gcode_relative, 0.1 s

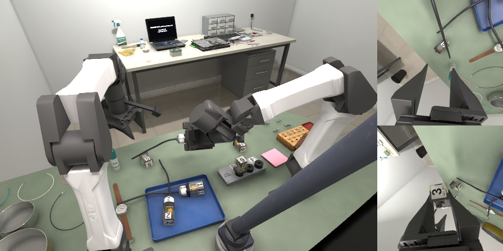R 297 -40 155, 77 27 -58, -63 22 -74, 34. L 386 143 180, 21 -9 -97, -62 76 -20, 52. Camera -203 212 611, 74 -33 -59, -42 -91 -2

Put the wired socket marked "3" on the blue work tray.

T1 G91 G1 X-8.6 Y3.9 Z0.5 A2.5 B3.1 C1.2 S24.4
T2 G91 G1 X1.0 Y15.4 Z-1.7 A1.2 B-0.7 C-3.4 S51.8
